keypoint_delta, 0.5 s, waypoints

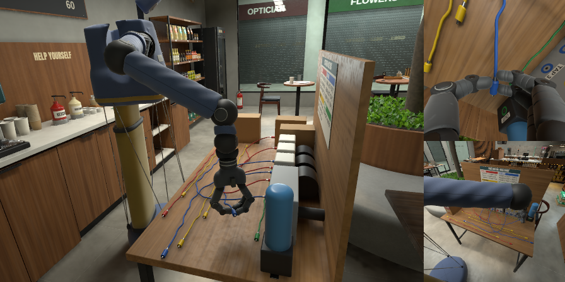R 46 549 775, 6 100 -6, 98 -4 21, 7, tips 0 -15 157, 15 13 160, -15 16 160. Base. Camera 637, -2 34 94, 100 5 0

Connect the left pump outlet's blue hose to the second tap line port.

R519498547534500518511497534t500509496i500493496m500491495 B500500500
